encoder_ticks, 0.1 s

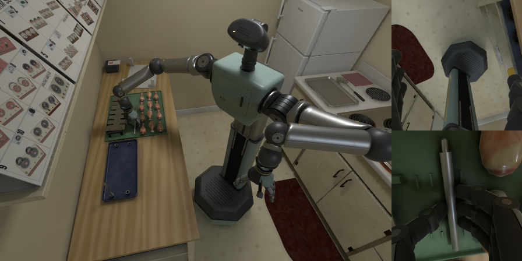R joints 50 69 -68 63 -76 -2 -68, 423 -590 24, -10 7 -99, -85 51 12, 9, tips 0 -20 143, 23 7 145, 0 7 145, -23 6 145. L joints 156 67 -140 138 -84 24 -90, 354 340 332, 0 0 -100, 48 -88 -1, 126, tips 0 76 145, 23 -74 147, 0 -74 147, -23 -74 147. Torso joints 869. Base. Camera 800 462 1106, -46 -49 -74, -74 67 1
2615,2830,1273,2768,1188,2024,1278,9,0,-20,143,23,7,145,0,7,145,-23,6,145,3823,2814,456,3616,1096,2321,1026,126,0,76,145,23,-74,147,0,-74,147,-23,-74,147,869,0,0,2048

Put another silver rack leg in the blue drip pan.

2615,2827,1271,2762,1183,2028,1275,0,0,-13,142,23,5,145,0,5,145,-23,6,145,3823,2814,456,3616,1097,2322,1027,126,0,76,145,23,-74,147,0,-74,147,-23,-74,147,868,0,0,2048
